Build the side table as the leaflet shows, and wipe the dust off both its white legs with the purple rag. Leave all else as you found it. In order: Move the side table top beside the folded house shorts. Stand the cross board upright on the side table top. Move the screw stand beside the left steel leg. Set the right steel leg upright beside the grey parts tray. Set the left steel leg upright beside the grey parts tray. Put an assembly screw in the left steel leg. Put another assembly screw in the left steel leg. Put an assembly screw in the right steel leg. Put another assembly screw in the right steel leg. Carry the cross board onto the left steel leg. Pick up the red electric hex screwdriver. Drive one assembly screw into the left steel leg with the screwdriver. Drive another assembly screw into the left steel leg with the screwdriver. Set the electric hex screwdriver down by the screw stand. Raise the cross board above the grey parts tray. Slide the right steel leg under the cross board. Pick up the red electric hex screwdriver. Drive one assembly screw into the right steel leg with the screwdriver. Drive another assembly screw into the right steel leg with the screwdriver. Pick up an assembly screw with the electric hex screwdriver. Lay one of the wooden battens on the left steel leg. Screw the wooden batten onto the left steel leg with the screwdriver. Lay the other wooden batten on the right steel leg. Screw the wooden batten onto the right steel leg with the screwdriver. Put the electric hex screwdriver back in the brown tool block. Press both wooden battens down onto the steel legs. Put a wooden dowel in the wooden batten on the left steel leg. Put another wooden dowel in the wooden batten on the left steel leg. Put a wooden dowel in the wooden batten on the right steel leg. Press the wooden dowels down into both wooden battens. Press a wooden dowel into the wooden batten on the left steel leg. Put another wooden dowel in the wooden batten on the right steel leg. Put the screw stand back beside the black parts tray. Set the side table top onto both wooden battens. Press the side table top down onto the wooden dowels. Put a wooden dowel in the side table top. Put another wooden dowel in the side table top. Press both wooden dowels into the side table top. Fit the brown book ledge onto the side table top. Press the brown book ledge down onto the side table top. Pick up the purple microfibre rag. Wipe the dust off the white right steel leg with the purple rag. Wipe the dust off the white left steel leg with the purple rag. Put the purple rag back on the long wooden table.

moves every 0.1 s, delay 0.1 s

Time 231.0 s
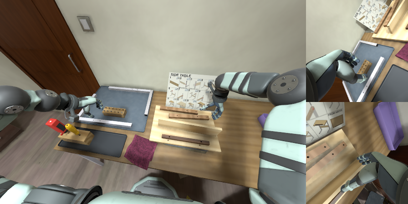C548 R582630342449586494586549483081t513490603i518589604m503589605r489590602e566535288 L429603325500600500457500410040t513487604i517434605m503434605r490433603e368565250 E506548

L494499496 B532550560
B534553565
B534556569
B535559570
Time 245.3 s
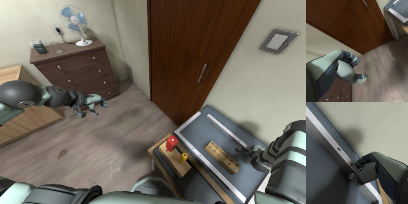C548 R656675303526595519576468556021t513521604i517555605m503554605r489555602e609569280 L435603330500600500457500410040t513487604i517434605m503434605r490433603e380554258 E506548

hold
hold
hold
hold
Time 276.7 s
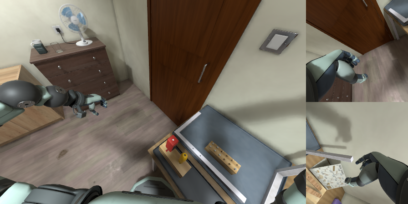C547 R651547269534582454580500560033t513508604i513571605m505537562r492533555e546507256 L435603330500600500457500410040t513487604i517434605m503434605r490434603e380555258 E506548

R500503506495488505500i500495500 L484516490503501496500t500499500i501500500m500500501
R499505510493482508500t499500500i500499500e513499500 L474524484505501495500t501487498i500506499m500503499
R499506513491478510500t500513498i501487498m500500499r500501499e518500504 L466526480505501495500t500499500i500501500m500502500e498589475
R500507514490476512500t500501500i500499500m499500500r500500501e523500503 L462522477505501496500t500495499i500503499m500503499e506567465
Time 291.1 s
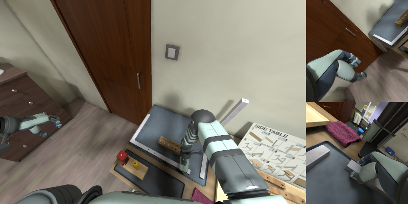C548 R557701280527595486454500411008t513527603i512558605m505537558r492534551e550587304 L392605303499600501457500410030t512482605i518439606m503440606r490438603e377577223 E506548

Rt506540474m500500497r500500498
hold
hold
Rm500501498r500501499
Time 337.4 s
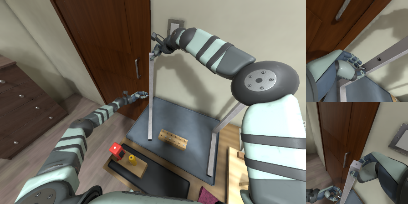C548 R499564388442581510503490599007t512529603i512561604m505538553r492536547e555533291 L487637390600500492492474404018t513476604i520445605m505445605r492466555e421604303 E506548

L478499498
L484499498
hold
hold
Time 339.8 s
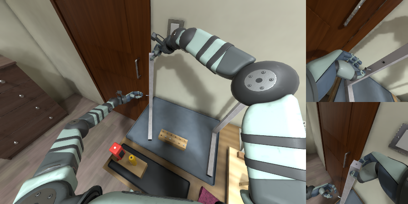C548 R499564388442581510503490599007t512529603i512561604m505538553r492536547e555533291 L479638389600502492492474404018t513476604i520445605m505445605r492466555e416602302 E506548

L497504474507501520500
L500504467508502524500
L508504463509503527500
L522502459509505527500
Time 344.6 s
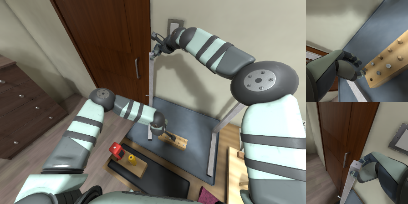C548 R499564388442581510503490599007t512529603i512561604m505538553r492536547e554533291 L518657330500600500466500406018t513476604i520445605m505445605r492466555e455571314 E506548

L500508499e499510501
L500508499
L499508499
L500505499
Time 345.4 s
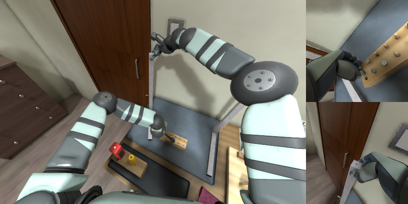C548 R499564388442581510503490599007t512529603i512561604m505538553r492536547e554534292 L518661330500600500465500406018t512476604i520445605m505445605r492466555e455574315 E506548

hold
L499501499t500497500i500503500m500503500
Lt500496500i500505500m500505500
L500500499t500496500i500501500
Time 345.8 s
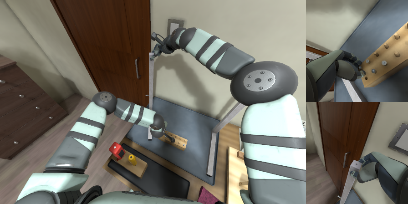C548 R499564388442581510503490599007t512529603i512561604m505538553r492536547e554534292 L518661330500600499466499406017t513476604i520446606m505447605r492466555e455574315 E506548

Lt500495500m500505500
Lt500495500m500505500
Lt500495500m500505500
Lt500495500m500505500
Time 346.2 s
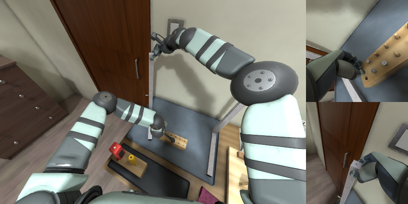C548 R499564388442581510503490599007t512529603i512561604m505538553r492536547e554533291 L518661330500600500466500406010t513472605i520446606m505453605r492466555e455574315 E506548

Lt500494500m500505500
Lt500497499i500502499m500501499
Lt501493497i500504499m499502498r500500499
L500500499t501490496i500505499m499504497r500500497
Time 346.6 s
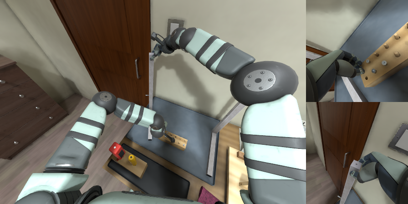C548 R499564388442581510503490599007t512529603i512561604m505538553r492536547e554534292 L518661330500600500465499406006t513470605i520448605m506455606r492466555e455574315 E506548

L500497500
L500490500t500496498m500502499
L500484499t500497499r500500498
L500476499t500499500r500500498
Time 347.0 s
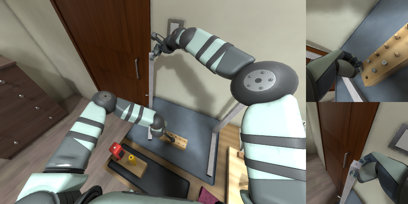C548 R499564388442581510503490599007t512529603i512561604m505538553r492536547e554533291 L518659330500600500465500406000t513465603i520450605m505458604r492466552e455571314 E506548

L498470501500499499500r500500498
L491467507498498495500r500499498
L483468514496496490500t500498499e453490498
L473471523493494483500r500499499e434500494
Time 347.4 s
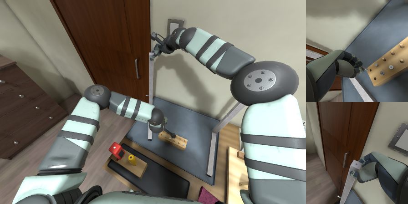C548 R499564388442580510503490599007t512529603i512561604m505538553r492536547e554533291 L515646332505600498468500405000t513466603i520450605m505458604r492466550e444564314 E506548

L466476530491492479500e425508487
L463478534490491477500t500497499
L461480535490491476500t500500501i500501500m500500501
L460480535491491475500r500500501
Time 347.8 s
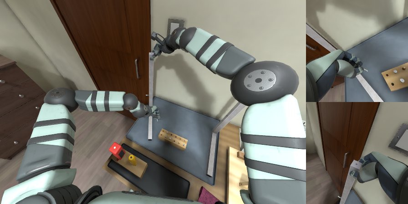C548 R499564388442581510503490599007t512529603i512561604m505538553r492536547e555533291 L503635345537592487479495402000t513465603i520450605m505458604r492465549e414568305 E506548

L459481535491492475500
L459481535492492475500t501498499
L459482535492492476500t501497499i499502499m500501499r500500501
L462483535492492476500
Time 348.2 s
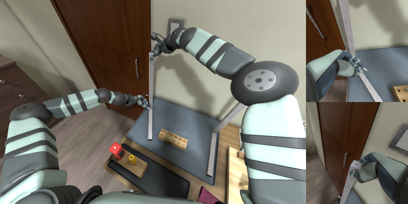C548 R499564388442581510503490599007t512529603i512561604m505538553r492536547e555533291 L485626361570570483489488401000t513466604i520450605m505458605r492465550e399574295 E506548

L469483535492492475500m500501500
L482485536493491475500
L493486538493491476500t500497499
L500487536494492477500t500496499i500503500r500500499e519525514
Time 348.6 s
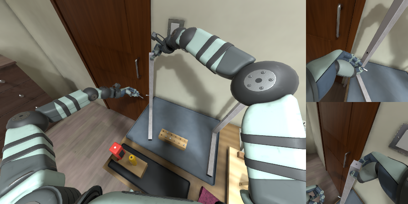C548 R499564388442581510503490599007t512529603i512561604m505538553r492536547e555533291 L475619377592537487495479402000t513465604i519450605m505459605r491465551e400581296 E506548

L502489532495493479500i500503499m500501499
L501493522496494486500t500495498i500504499m500502499r500500498
L501495511498497492500t500496499r500499498
L501497503t500497499i499502499
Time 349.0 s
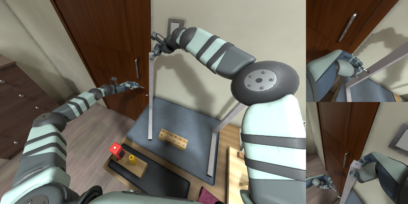C548 R499564388442581510503490599007t512529603i512561604m505538553r492536547e555533291 L475614390599512495498473404000t513465604i520451605m505459604r492465549e406588300 E506548

L502499500500499499500
Lt500496499r500500501
hold
hold
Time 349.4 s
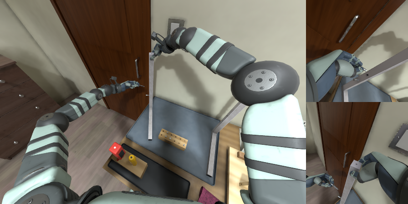C548 R499564388442581510503490599007t512529603i512561604m505538553r492536547e555533291 L475614391599509495498473404000t513465604i519451605m505459604r491464549e406588300 E506548

hold
hold
hold
hold
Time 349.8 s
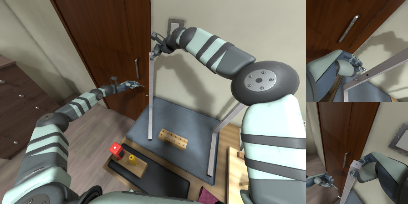C548 R499564388442581510503490599007t512529603i512561604m505538553r492536547e555533291 L475614391599510495498473404000t513465604i519451605m505459604r491464549e406588300 E506548

L502499499
hold
hold
hold
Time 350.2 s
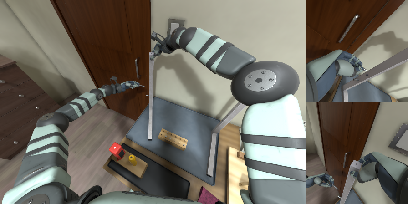C548 R499564388442581510503490599007t512529603i512561604m505538553r492536547e555533291 L475614391599510495498473404000t513465604i519451605m505459604r491464549e406588300 E506548

hold
hold
hold
hold
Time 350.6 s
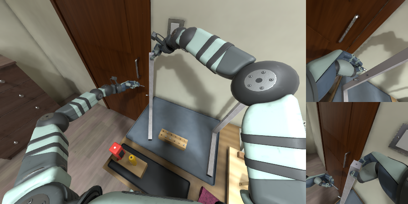C548 R499564388442581510503490599007t512529603i512561604m505538553r492536547e555533291 L475614391599510495498473404000t513465604i519451605m505459604r491464549e406588300 E506548

hold
hold
hold
hold
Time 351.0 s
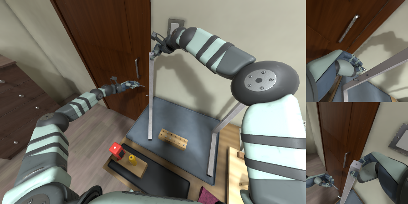C548 R499564388442581510503490599007t512529603i512561604m505538553r492536547e555533291 L475614391599510495498473404000t513465604i519451605m505459604r491464549e406588300 E506548

hold
hold
hold
hold
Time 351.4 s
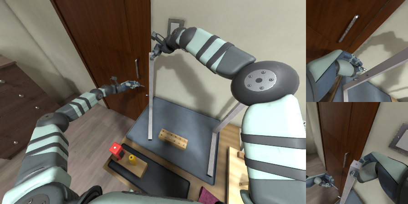C548 R499564388442581510503490599007t512529603i512561604m505538553r492536547e555533291 L475614391599510495498473404000t513465604i519451605m505459604r491464549e406588300 E506548

hold
hold
hold
hold
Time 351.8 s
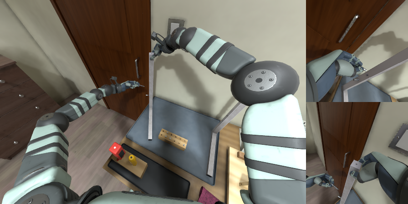C548 R499564388442581510503490599007t512529603i512561604m505538553r492536547e555533291 L475614391599510495498473404000t513465604i519451605m505459604r491464549e406588300 E506548

hold
hold
hold
hold
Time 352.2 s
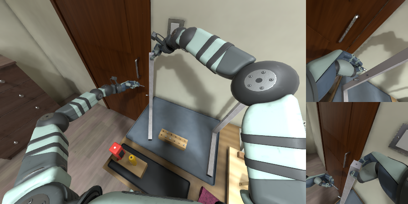C548 R499564388442581510503490599007t512529603i512561604m505538553r492536547e555533291 L475614391599510495498473404000t513465604i519451605m505459604r491464549e406588300 E506548

hold
hold
hold
hold
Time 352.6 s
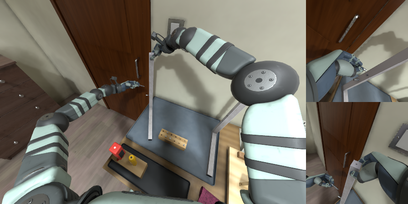C548 R499564388442581510503490599007t512529603i512561604m505538553r492536547e555533291 L475614391599510495498473404000t513465604i519451605m505459604r491464549e406588300 E506548

hold
hold
hold
hold
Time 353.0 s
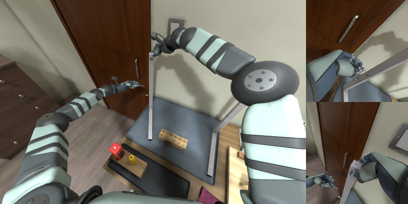C548 R499564388442581510503490599007t512529603i512561604m505538553r492536547e555533291 L475614391599510495498473404000t513465604i519451605m505459604r491464549e406588300 E506548

hold
hold
hold
hold
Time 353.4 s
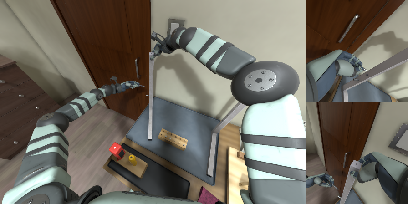C548 R499564388442581510503490599007t512529603i512561604m505538553r492536547e555533291 L475614391599510495498473404000t513465604i519451605m505459604r491464549e406588300 E506548

hold
hold
hold
hold
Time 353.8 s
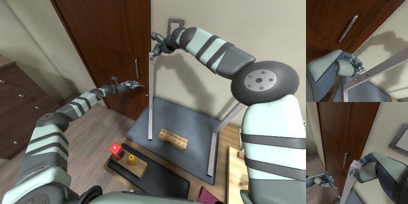C548 R499564388442581510503490599007t512529603i512561604m505538553r492536547e555533291 L475614391599510495498473404000t513465604i519451605m505459604r491464549e406588300 E506548

hold
hold
hold
hold
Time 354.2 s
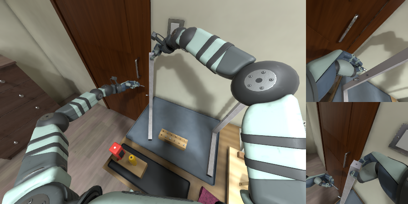C548 R499564388442581510503490599007t512529603i512561604m505538553r492536547e555533291 L475614391599510495498473404000t513465604i519451605m505459604r491464549e406588300 E506548

hold
hold
hold
hold
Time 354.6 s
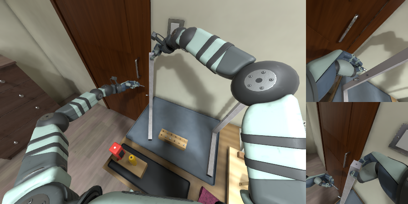C548 R499564388442581510503490599007t512529603i512561604m505538553r492536547e555533291 L475614391599510495498473404000t513465604i519451605m505459604r491464549e406588300 E506548

hold
hold
hold
hold
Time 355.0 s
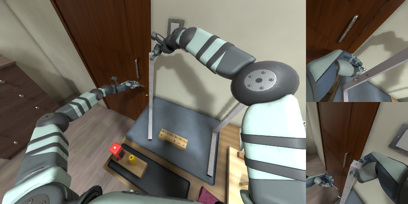C548 R499564388442581510503490599007t512529603i512561604m505538553r492536547e555533291 L475614391599510495498473404000t513465604i519451605m505459604r491464549e406588300 E506548

hold
hold
hold
hold
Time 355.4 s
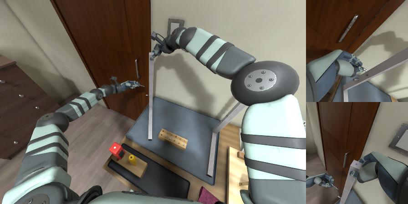C548 R499564388442581510503490599007t512529603i512561604m505538553r492536547e555533291 L475614391599510495498473404000t513465604i519451605m505459604r491464549e406588300 E506548

hold
hold
hold
hold
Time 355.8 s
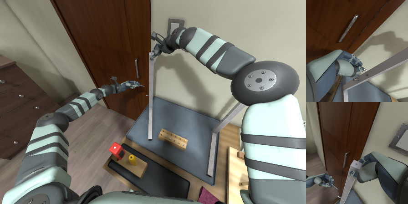C548 R499564388442581510503490599007t512529603i512561604m505538553r492536547e555533291 L475614391599510495498473404000t513465604i519451605m505459604r491464549e406588300 E506548

hold
hold
hold
hold
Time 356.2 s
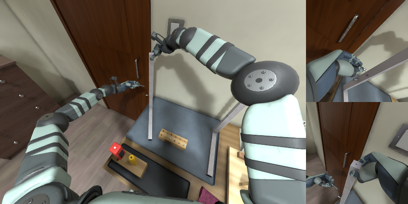C548 R499564388442581510503490599007t512529603i512561604m505538553r492536547e555533291 L475614391599510495498473404000t513465604i519451605m505459604r491464549e406588300 E506548

hold
hold
hold
hold
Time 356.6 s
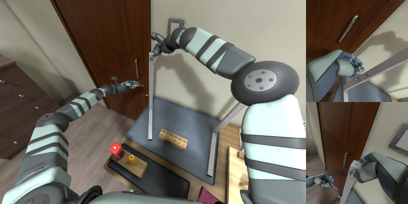C548 R499564388442581510503490599007t512529603i512561604m505538553r492536547e555533291 L475614391599510495498473404000t513465604i519451605m505459604r491464549e406588300 E506548

hold
hold
hold
hold
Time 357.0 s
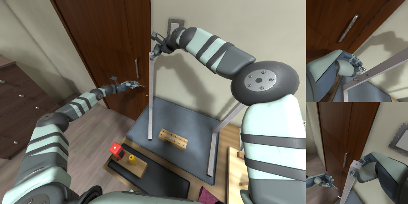C548 R499564388442581510503490599007t512529603i512561604m505538553r492536547e555533291 L475614391599510495498473404000t513465604i519451605m505459604r491464549e406588300 E506548

hold
hold
hold
hold
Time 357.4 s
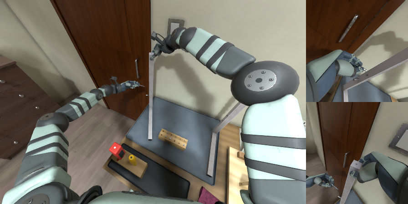C548 R499564388442581510503490599007t512529603i512561604m505538553r492536547e555533291 L475614391599510495498473404000t513465604i519451605m505459604r491464549e406588300 E506548

hold
hold
hold
hold
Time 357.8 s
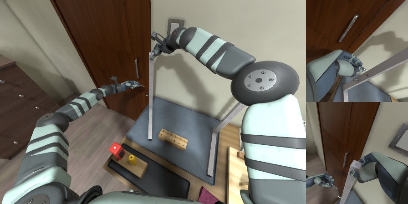C548 R499564388442581510503490599007t512529603i512561604m505538553r492536547e555533291 L475614391599510495498473404000t513465604i519451605m505459604r491464549e406588300 E506548

hold
hold
hold
hold
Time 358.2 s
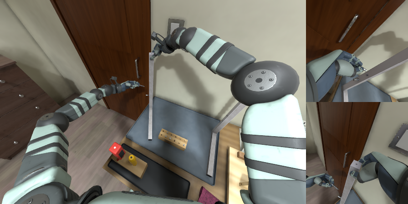C548 R499564388442581510503490599007t512529603i512561604m505538553r492536547e555533291 L475614391599510495498473404000t513465604i519451605m505459604r491464549e406588300 E506548

hold
hold
hold
hold
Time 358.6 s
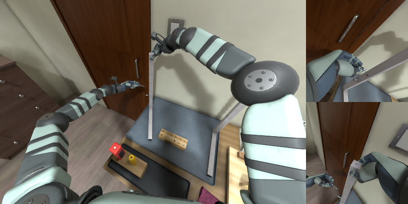C548 R499564388442581510503490599007t512529603i512561604m505538553r492536547e555533291 L475614391599510495498473404000t513465604i519451605m505459604r491464549e406588300 E506548

hold
hold
hold
hold
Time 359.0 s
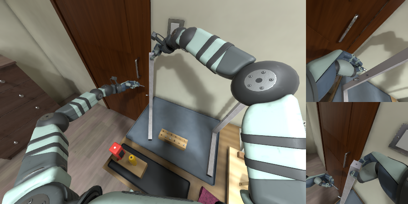C548 R499564388442581510503490599007t512529603i512561604m505538553r492536547e555533291 L475614391599510495498473404000t513465604i519451605m505459604r491464549e406588300 E506548

hold
hold
hold
hold
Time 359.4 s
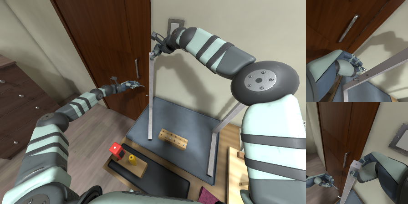C548 R499564388442581510503490599007t512529603i512561604m505538553r492536547e555533291 L475614391599510495498473404000t513465604i519451605m505459604r491464549e406588300 E506548

hold
hold
hold
hold
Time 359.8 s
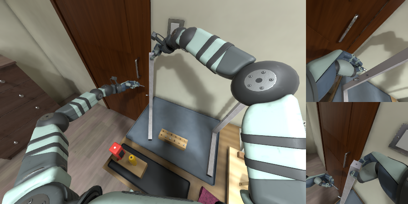C548 R499564388442581510503490599007t512529603i512561604m505538553r492536547e555533291 L475614391599510495498473404000t513465604i519451605m505459604r491464549e406588300 E506548

hold
hold
hold
hold
